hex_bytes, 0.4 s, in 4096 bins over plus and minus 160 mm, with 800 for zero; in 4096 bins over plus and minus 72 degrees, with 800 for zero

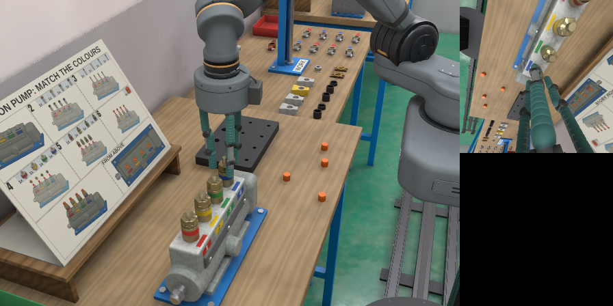R -26 572 817, 0 100 0, -67 0 -74, 37. Base. Camera 1512, -2 56 83, 100 3 0

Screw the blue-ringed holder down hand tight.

8008008007FF8007F5DBD800800800
